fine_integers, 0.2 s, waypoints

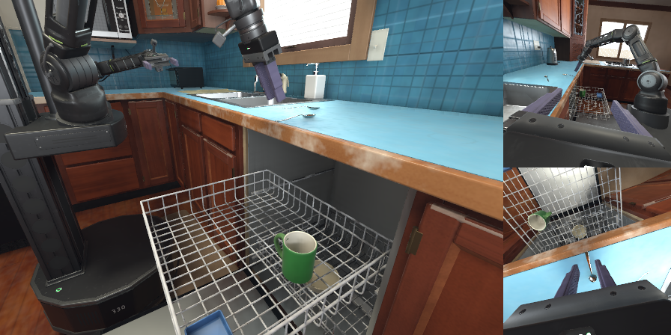R 517 -602 982, 42 -2 -91, 8 100 2, 36. L 384 78 1077, 4 -98 -17, -99 -1 -14, 110. Camera 142 -1099 1031, 48 79 -38, 85 -52 -1
51713,-60165,98179,1152,27006,-36,3639,38415,7818,107722,12874,-14314,12407,11000

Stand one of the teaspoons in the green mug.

53300,-60404,98024,1336,26877,-288,3639,38389,7825,107731,12854,-14313,12406,11000
